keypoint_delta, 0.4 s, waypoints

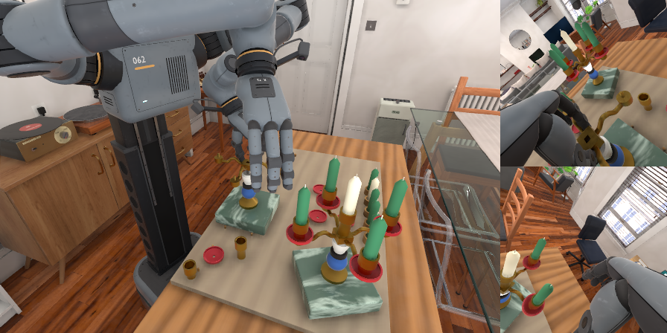R 32 227 380, -1 100 0, 14 0 -99, 96, tips 17 -13 122, 29 106 123, 6 107 125, -18 107 121. L -5 372 622, 2 100 -3, -81 3 59, 18, tips 16 -21 123, 25 -65 125, 6 -45 64, -14 -42 57. Base. Camera 567, -1 53 85, 100 1 0

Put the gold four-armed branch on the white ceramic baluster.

R500500500 L500510500512499490488500508t506471491i498529487m500500500r500501500 B500500500
